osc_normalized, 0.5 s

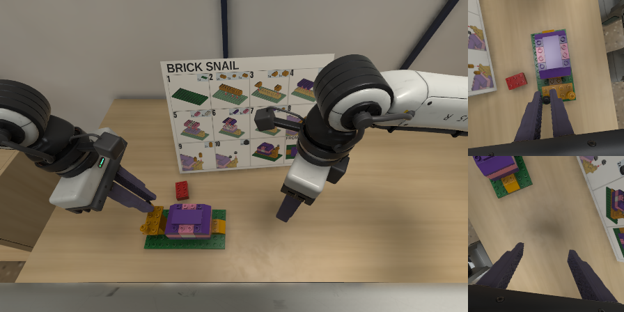R 319 -120 127, 0 1 -100, 87 -50 0, 80. L 315 186 113, 0 -26 -97, -100 0 0, 15. Base. Head 0 54. Camera 143 0 521, 58 0 -81, 0 -100 0

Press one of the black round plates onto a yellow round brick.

[0.000, 0.000, 0.000, 0.000, 0.000, 0.000, -0.25, -0.001, -0.007, -0.020, 0.000, 0.000, 0.000, 1.00, 0.000, 0.000, 0.000, 0.000, 0.000]
